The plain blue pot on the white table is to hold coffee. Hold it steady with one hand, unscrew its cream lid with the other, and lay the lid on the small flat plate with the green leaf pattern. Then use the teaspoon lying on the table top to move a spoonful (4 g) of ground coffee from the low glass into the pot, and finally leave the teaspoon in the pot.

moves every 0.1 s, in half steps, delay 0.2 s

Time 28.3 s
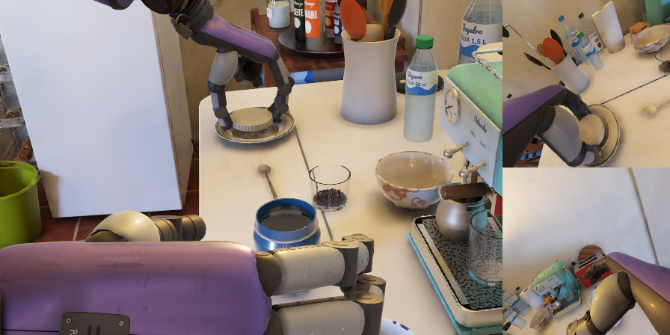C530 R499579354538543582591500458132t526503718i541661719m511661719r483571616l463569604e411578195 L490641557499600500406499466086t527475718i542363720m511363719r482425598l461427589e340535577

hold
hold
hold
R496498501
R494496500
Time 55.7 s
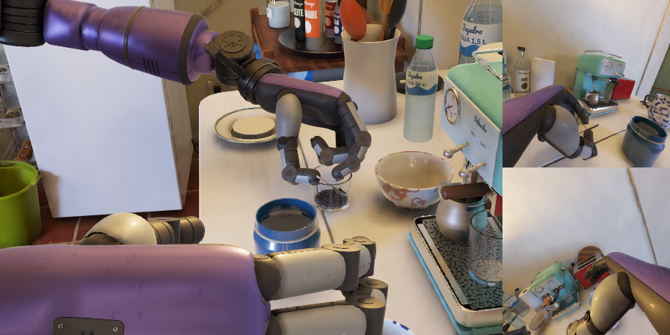C530 R499578353538543582591500458132t526503718i541661719m511661719r483571616l463569604e410578194 L524635473506563423403521510005t529441695i532395698m510424630r482430616l463432604e370576561

Lr500499500
hold
hold
hold
hold
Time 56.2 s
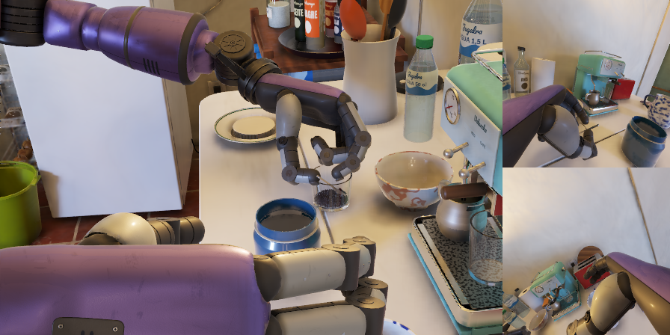C530 R499578353538543582591500458132t526503718i541661719m511661719r483571616l463569604e410578194 L524635473505563423403521510005t529441695i532395698m510424630r482429616l463432604e370576561

hold
hold
hold
hold
Lr500501500
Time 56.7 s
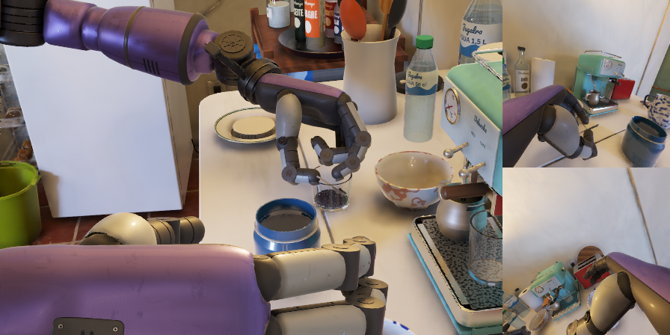C530 R499578353538543582591500458132t526503718i541661719m511661719r483571616l463569604e410578194 L524635473505563423403521510005t529441695i532395698m510424630r482429616l463432604e370576561

hold
hold
hold
hold
Lt499500501
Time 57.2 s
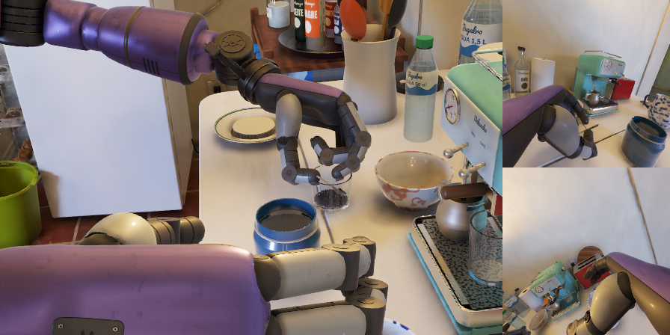C530 R499578353538543582591500458132t526503718i541661719m511661719r483571616l463569604e410578194 L524635473505563423403521510005t529441695i532395698m510424630r483430616l463432604e370576561

Lm499499500
Lr500499500
Li501500500
Lt499501500m499500501
Li501500500
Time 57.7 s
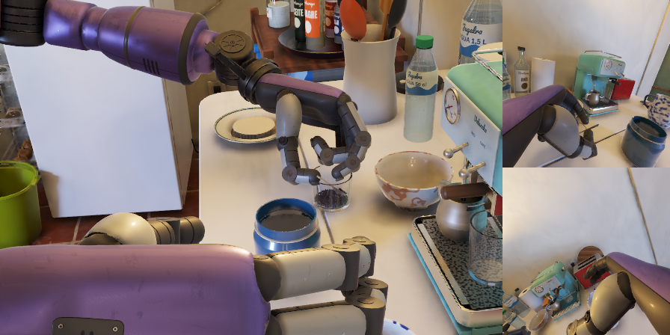C530 R499578353538543582591500458132t526503718i541661719m511661719r483571616l463569604e410578194 L524635473505563423403521510004t529440696i532395698m509424630r483430616l463432604e370576561

hold
hold
hold
hold
hold
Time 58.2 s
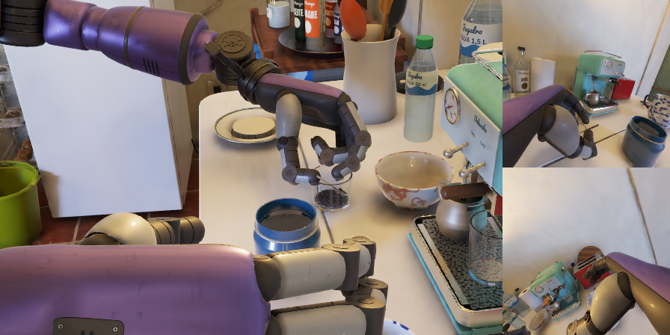C530 R499578353538543582591500458132t526503718i541661719m511661719r483571616l463569604e410578194 L524635473505563423403521510005t529441696i533395698m508424630r483429616l463432604e370576561

hold
hold
Lr500500501
hold
Lm501500500r500501500
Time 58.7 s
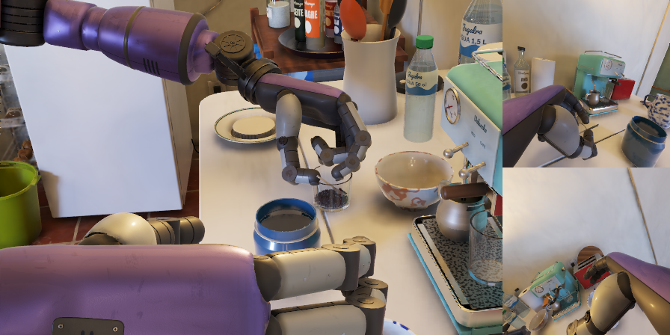C530 R499578353538543582591500458132t526503718i541661719m511661719r483571616l463569604e410578194 L524635473505563423403521510005t529441696i533395698m508424630r483429616l463432604e370576561

hold
hold
Lm499500500
Li499500500m499500500
hold
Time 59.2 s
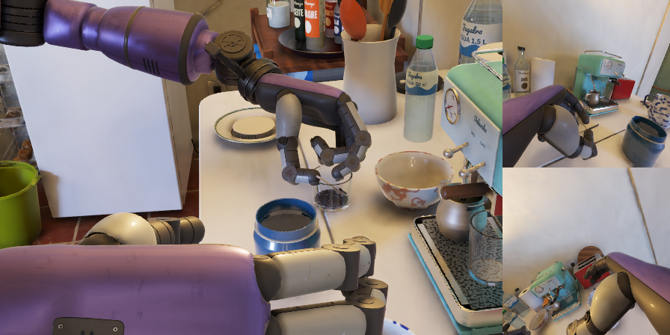C530 R499578353538543582591500458132t526503718i541661719m511661719r483571616l463569604e410578194 L524635473505563423403521510005t529441696i533395698m509424630r483430616l463432604e370576561

Lt499501499
Lr500499500
hold
hold
hold
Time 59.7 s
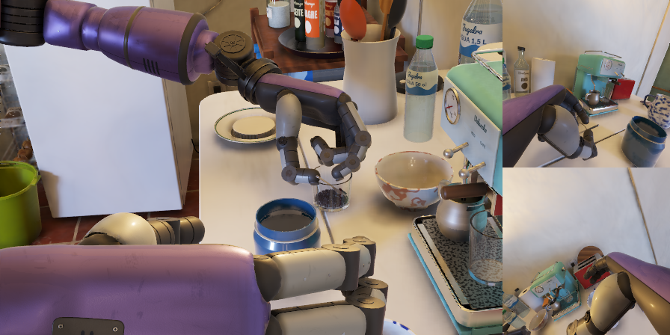C530 R499578353538543582591500458132t526503718i541661719m511661719r483571616l463569604e410578194 L524635473505563423403521510006t529441695i533395698m508424630r483430616l463432604e370576561

Lt499500501i501500500
hold
hold
Lt500500501r499500500
Li499500500
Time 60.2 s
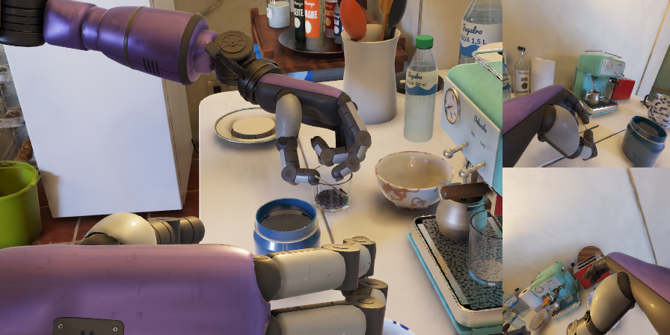C530 R499578353538543582591500458132t526503718i541661719m511661719r483571616l463569604e410578194 L524635473506563423403521510005t529441695i534395698m508424630r483429616l463432604e370576561

hold
hold
Lt499500500
hold
hold
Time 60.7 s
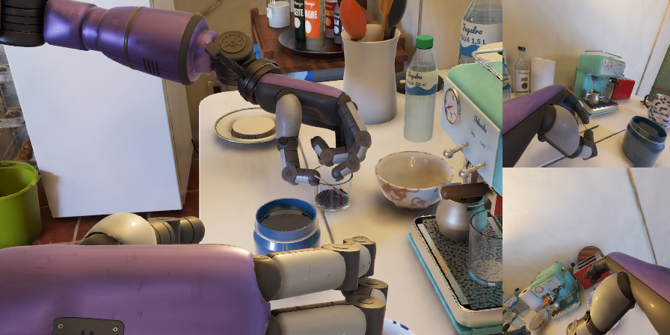C530 R499578353538543582591500458132t526503718i541661719m511661719r483571616l463569604e410578194 L524635473505563423403521510005t530441696i533395698m508424630r482430616l463432604e370576561

Lr501500500
hold
Lt499500499
hold
hold
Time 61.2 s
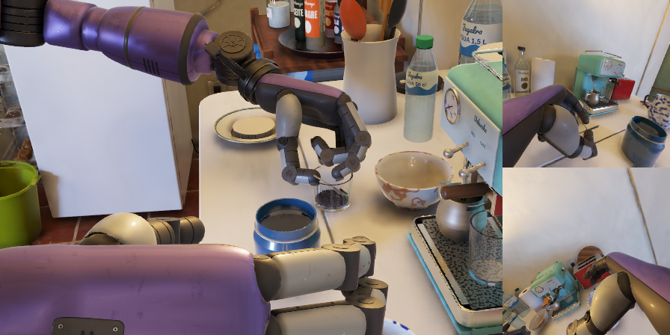C530 R499578353538543582591500458132t526503718i541661719m511661719r483571616l463569604e410578194 L524635473505563423403521510005t529441696i533395698m508424630r483430616l463432604e370576561

hold
hold
Lr499500500
hold
L499498499500502500500
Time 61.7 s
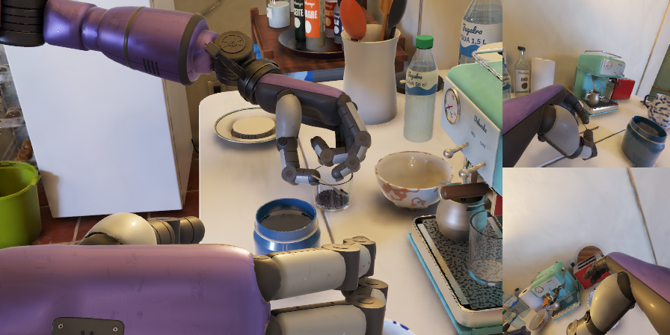C530 R499578353538543582591500458132t526503718i541661719m511661719r483571616l463569604e410578194 L524635473506563423403521510005t529441695i533395698m508424630r483430616l463432604e370576561

L497496497506504500500
L499494496513506502500t500500501i501500500m499500500
L499492493520510504500
L500490492527512502500
L500488492531514501500
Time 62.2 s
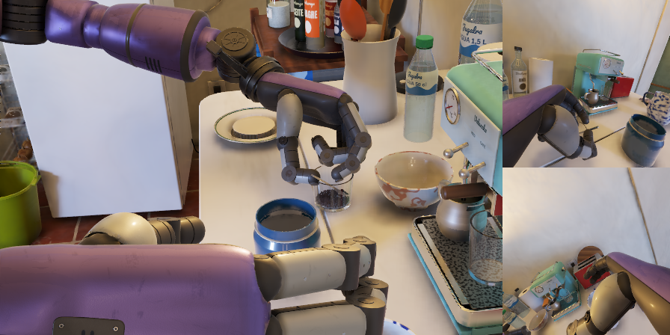C530 R499578353538543582591500458132t526503718i541661719m511661719r483571616l463569604e410578194 L524636473503566425403519513005t529441695i533395698m508424630r482430616l463432604e371574560

L498488491534516501500
L496488493535516500500i499500500
L496490490534516499500e557452467
L496490490534516499500e557454464
L496490487534516499500
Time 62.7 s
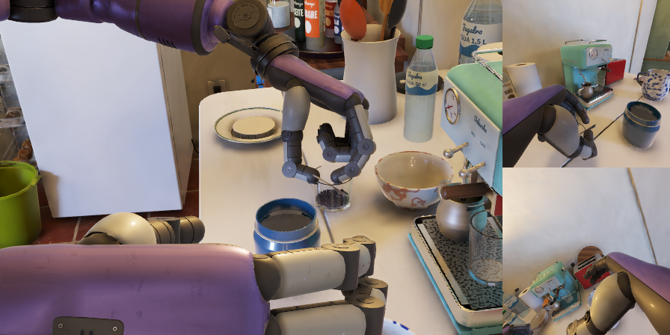C530 R499578353538543582591500458132t526503718i541661719m511661719r483571616l463569604e410578194 L523635472493584446405511530005t529441696i534395698m507424630r482430616l463432604e380562558

L496492487535516497500
L495494488534516496500
L493492487534518496500i501500500
L493494487533518494500
L493494487533516494500
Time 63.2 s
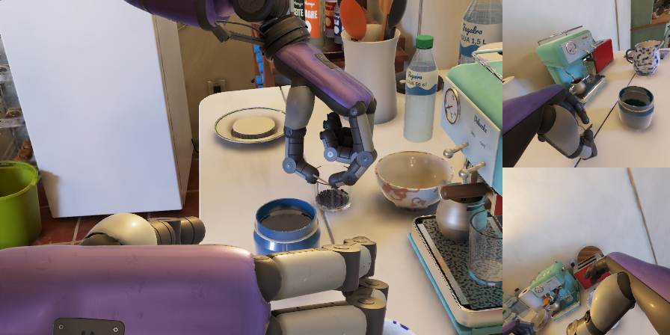C530 R499578353538543582591500458132t526503718i541661719m511661719r483571616l463569604e410578194 L522635472488595472410502544005t529441696i533395698m508424630r482430616l463432604e389548553

L492496488530516494500e544474459
L493494490524514494500i499500500
L493496493519510496500
L493498495511506498500
L496500496507504499500
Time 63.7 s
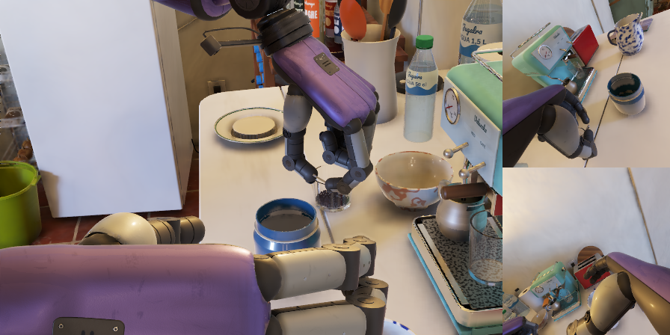C530 R499578353538543582591500458132t526503718i541661719m511661719r483571616l463569604e410578194 L521634471491600502418492556005t529441696i534395698m507424630r482430616l463432604e395539547

hold
hold
hold
hold
hold
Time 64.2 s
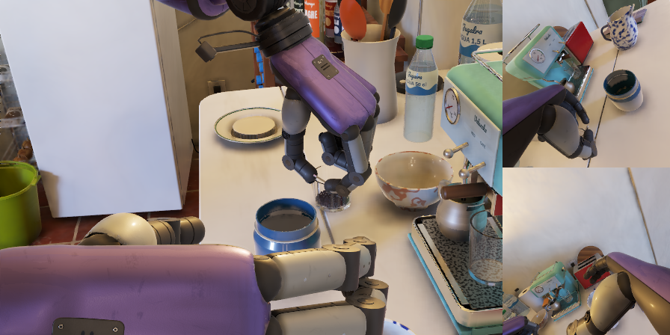C530 R499578353538543582591500458132t526503718i541661719m511661719r483571616l463569604e410578194 L521634470493599511420488558005t529441696i534395698m507424630r482430616l463432604e396537546

L497496500
hold
hold
hold
hold
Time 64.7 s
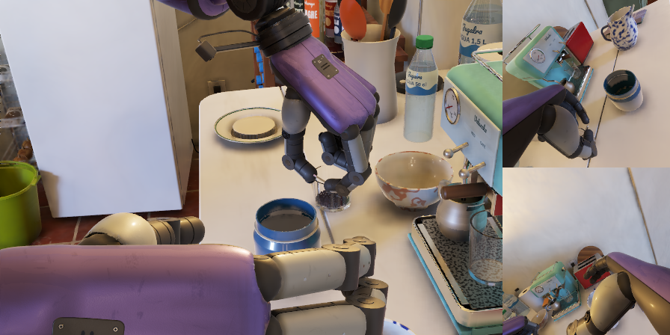C530 R499578353538543582591500458132t526503718i541661719m511661719r483571616l463569604e410578194 L521634471493599511420488559005t529441696i534395698m507424630r482430616l463432604e396537546

hold
hold
hold
hold
hold
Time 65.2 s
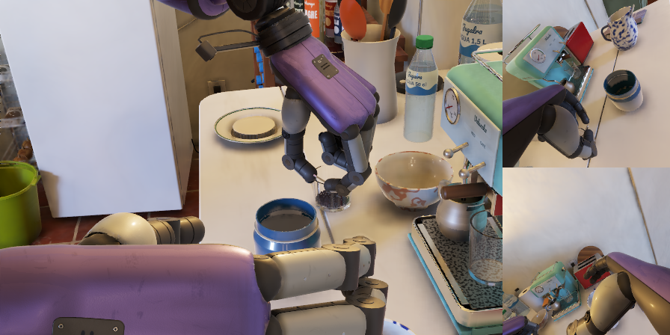C530 R499578353538543582591500458132t526503718i541661719m511661719r483571616l463569604e410578194 L521634471493599511420488559005t529441696i534395698m507424630r482430616l463432604e396537546

hold
L496498501500506497500i501500500
L493498504500512497500
L494498505499514499500
L496496504499510499500i499500500
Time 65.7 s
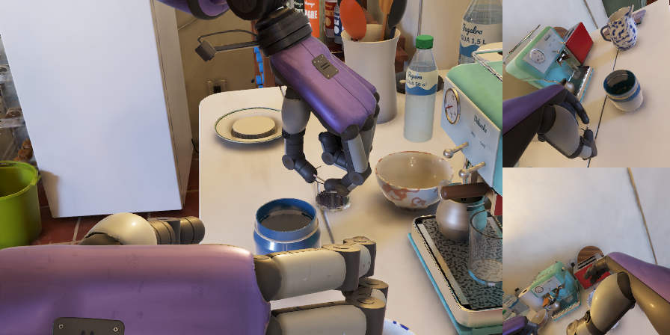C530 R499578353538543582591500458132t526503718i541661719m511661719r483571616l463569604e410578194 L521634471494599511421489560005t529441696i534395698m507424630r482430616l463432604e396537546

L496498501499506499500
L496500501
hold
hold
hold
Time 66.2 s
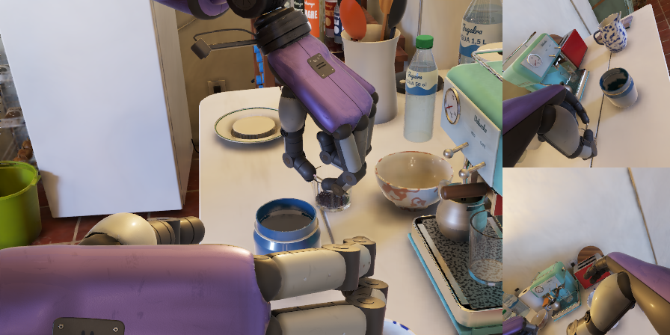C530 R499578353538543582591500458132t526503718i541661719m511661719r483571616l463569604e410578194 L521634471497599511426490567005t529441696i534395698m507424630r482430616l463432604e394539548

L497496500
Lt500495500i499505500m501500500
hold
Lt500495500i500506500
Lt500497499i501506499
Lt500497499i501506499
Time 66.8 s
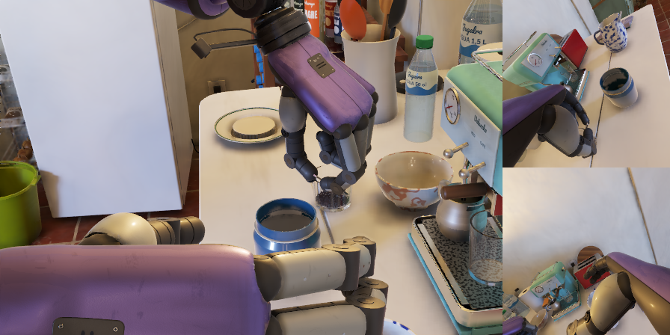C530 R499578353538543582591500458132t526503718i541661719m511661719r483571616l463569604e410578194 L521634471496599511426490566000t529436696i533399699m508424630r482430616l463432604e394539548

Lt500497500i501505500
Lt500501500i499501499
Lt501497498i500504497m501500496r500500496l500499497
Lt501494497i500506496m501501494r500500495l501499495
Lt501493497i500507497r500500495
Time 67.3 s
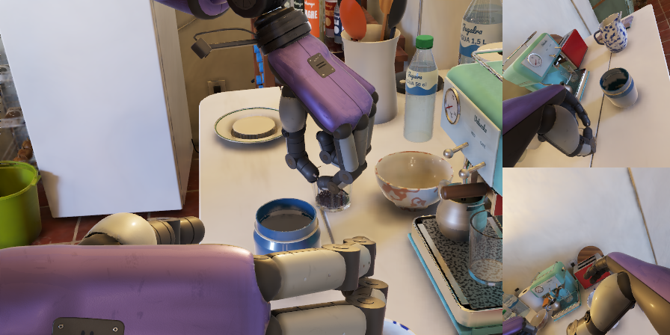C530 R499578353538543582591500458132t526503718i541661719m511661719r483571616l463569604e410578194 L521634471496599511426490566000t529435696i534404698m509424630r482430616l463432604e394539548

Lt501492497i500507497m501500494r500500495l502499496
Li500507497m501500494r500499495l501499496
Lm501500495r500499495l501499496
Li500507497m501500495r500499495l500499496
Lm501500495r500499495l500499496
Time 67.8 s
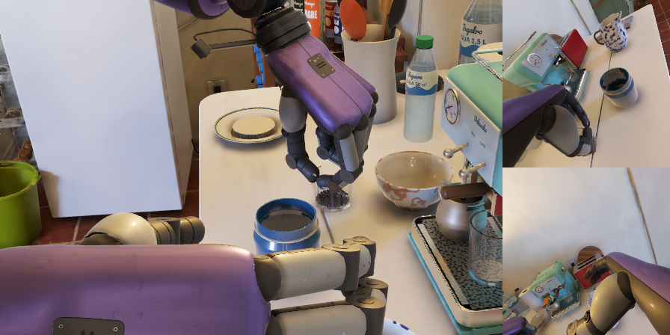C530 R499578353538543582591500458132t526503718i541661719m511661719r483571616l463569604e410578194 L521634471496599511426490566000t529433695i533405697m510424621r483430608l463430597e394539548

Lm500500495r500499495l500499496
Lm500499495r500499496l500499496
Lr499498497l500499497
Lm500498497r499498498l500498498
hold
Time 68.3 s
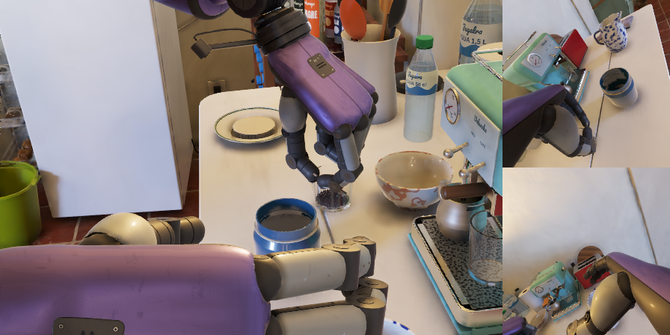C530 R499578353538543582591500458132t526503718i541661719m511661719r483571616l463569604e410578194 L521634472497599511426490566000t529433695i532405698m511424612r483428600l462428590e394539548

Lm500498499r500497498
hold
hold
hold
hold
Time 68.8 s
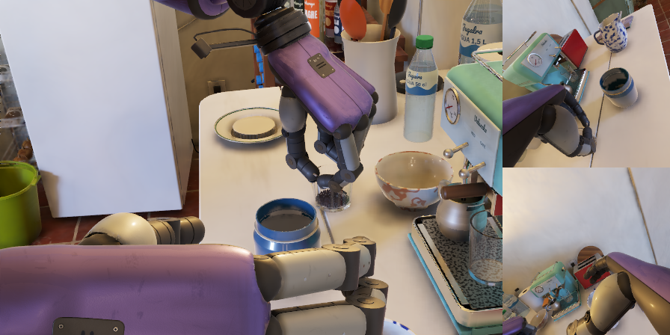C530 R499578353538543582591500458132t526503718i541661719m511661719r483571616l463569604e410578194 L521634472496599511426490566000t529433695i532405698m511421610r483425598l461426589e394539548

hold
hold
hold
hold
hold
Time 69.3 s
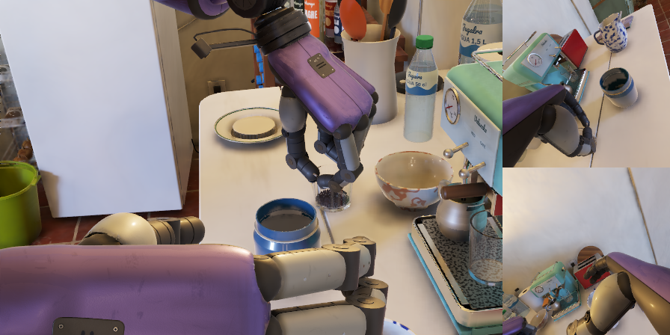C530 R499578353538543582591500458132t526503718i541661719m511661719r483571616l463569604e410578194 L521634472496599511426490566000t529433695i532405698m511421610r483425598l461426589e394539548

hold
hold
hold
Lt500493497i501508496
hold
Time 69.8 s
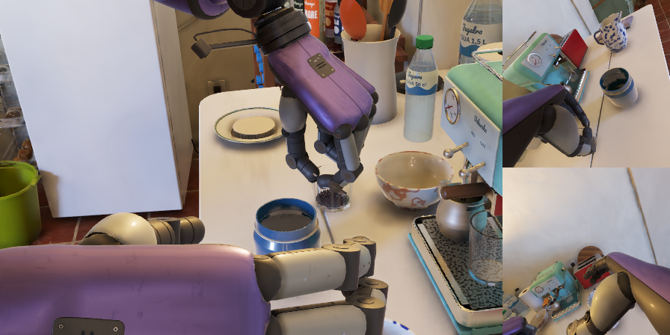C530 R499578353538543582591500458132t526503718i541661719m511661719r483571616l463569604e410578194 L521634471496599511426490566000t529433695i532405698m511421610r483425598l461426589e394539548

hold
hold
hold
L496488501494496500500
L494476505487490501500
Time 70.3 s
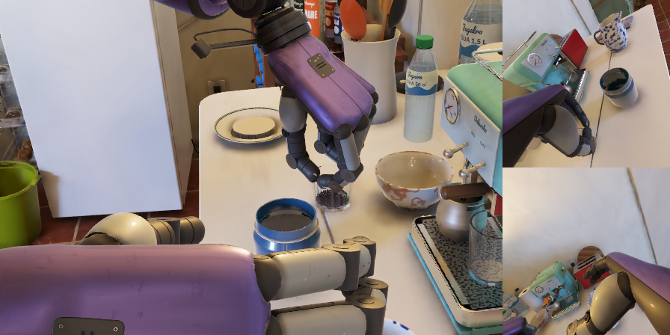C530 R499578353538543582591500458132t526503718i541661719m511661719r483571616l463569604e410578194 L521634472496599511426490566000t528433695i532405697m511421610r483425598l461426589e394539548

L493462510480486499500
L490456509476482498500e484512515
L493458510475480499500
L497460508474480502500
L500470506474480507500
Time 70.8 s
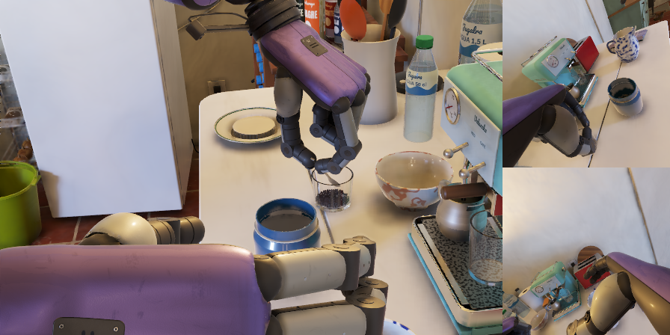C530 R499578353538543582591500458132t526503718i541661719m511661719r483571616l463569604e410578194 L519626472497600495418500558000t528433695i532405697m511421610r483425598l461426589e388540553

L505480506477478510500
L511484503478478512500
L510486502480478513500
L508488503481478512500
L507488502483480508500e518512487
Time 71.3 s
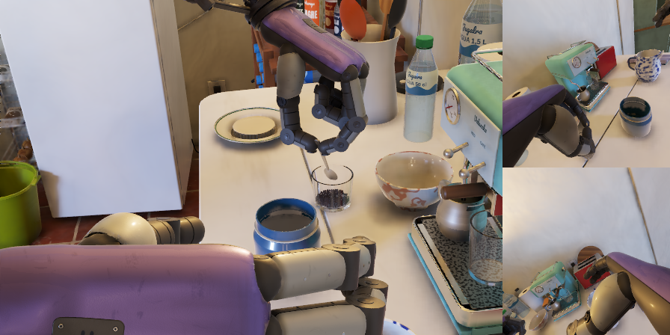C530 R499578353538543582591500458132t526503718i541661719m511661719r483571616l463569604e410578194 L521620472493596472408504539000t528433695i532405697m511421610r483425598l461426589e383542557

L506488503486484505500e516510488
L503490500490490501500
hold
L497498500500498500500
hold
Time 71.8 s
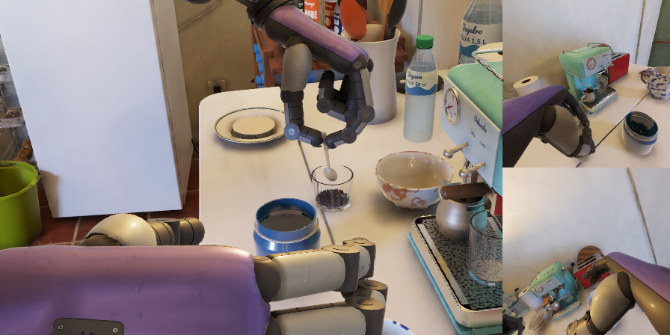C530 R499578353538543582591500458132t526503718i541661719m511661719r483571616l463569604e410578194 L523617472492591458403503526000t528433695i532405697m511421610r483425598l461426589e382543558

hold
L499502501493498501500
L500508500487494504500
L499514501484492504500
L496516498486492502500
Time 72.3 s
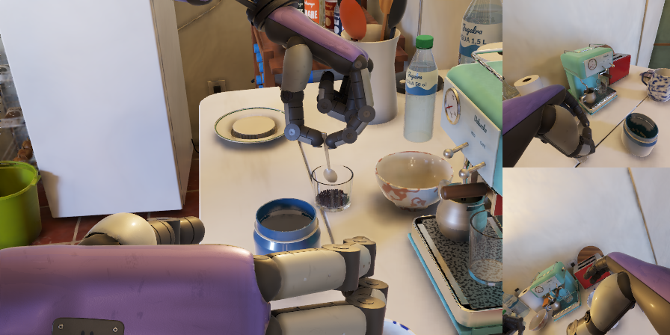C530 R499578353538543582591500458132t526503718i541661719m511661719r483571616l463569604e410578194 L523618472491589456403502524000t528433695i532405697m511421610r483425598l461426589e382543558

L496520498491494502500
L496524498496498501500
L499526499
L497526500501498499500
L496514496509498498500e526500481
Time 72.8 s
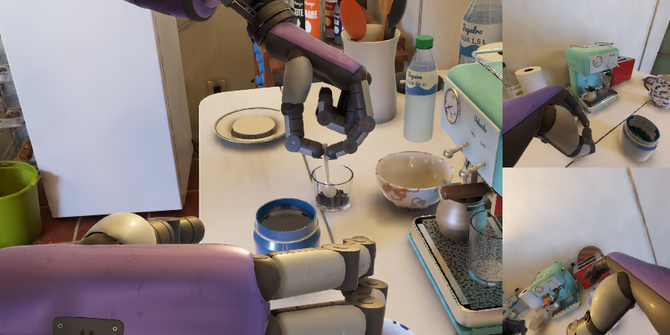C530 R499578353538543582591500458132t526503718i541661719m511661719r483571616l463569604e410578194 L523623471491585448402502519000t528433695i532405697m511421610r483425598l461426589e381549559

L493504493514500495500t500493498e525484483
L495498488520500492500
L493502490522500491500
L493502490522500491500
L493504490522500491500
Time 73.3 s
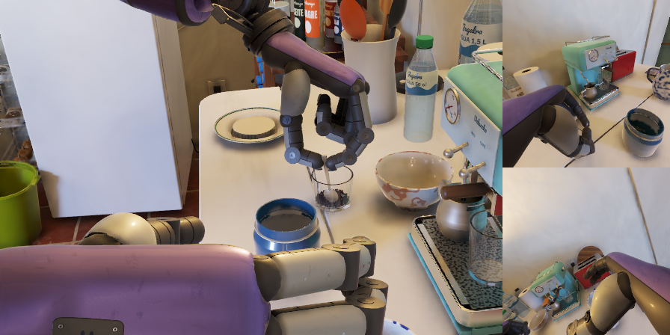C530 R499578353538543582591500458132t526503718i541661719m511661719r483571616l463569604e410578194 L523627470495590457402504519000t527433695i532405697m511421610r483425598l461426589e381546559

L493504490520502492500
L493506493521502494500
L495508494521500494500
L495508494521500494500
L495510494521502494500e537488472
